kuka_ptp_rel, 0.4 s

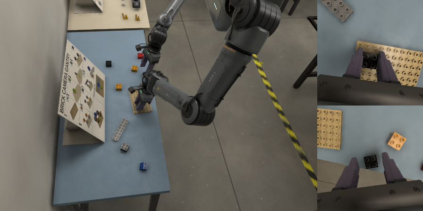R joints -5 39 -50 106 -15 -54 -129, 299 -151 64, 30 13 -95, 40 -92 0, 49. L joints 24 25 -81 87 -18 -64 -76, 353 72 31, 34 4 -94, 12 -99 0, 31. Torso joints 642. Base. Camera 414 840 1127, -12 -57 -82, -99 11 7

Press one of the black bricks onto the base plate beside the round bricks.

R: PTP_REL {A1 0.07, A2 -0.14, A3 -0.06, A4 -0.07, A5 0.05, A6 -0.03, A7 -0.05}
L: PTP_REL {A1 -0.40, A2 0.75, A3 1.80, A4 2.47, A5 -1.99, A6 -1.73, A7 0.41}
L: GRIP(20.2)
SET_base({forward 0.3, left -0.1, turn_left -0.01})
